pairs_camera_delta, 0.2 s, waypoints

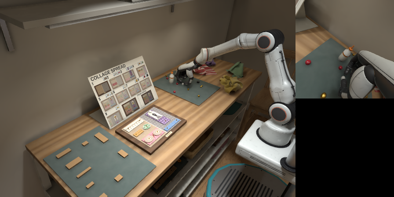R 262 -110 1609, -2 84 54, -74 -38 55, 6, tips 24 47 155, 25 86 157, 9 62 105, -14 57 94, -30 55 85. Base. Camera 790, 3 -84 -54

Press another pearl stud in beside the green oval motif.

position x=+0 y=+5 z=+3 rotation rx=+0.0 ry=+0.2 rz=+0.3 grip=-1 thumb thumb_x=+0 thumb_y=+2 thumb_z=+0 index index_x=+0 index_y=-2 index_z=+0 middle middle_x=+0 middle_y=+0 middle_z=+0 ring ring_x=+0 ring_y=+0 ring_z=+0 little little_x=+0 little_y=+0 little_z=+0 | base forward=+0 left=-1 turn_left=+0.0
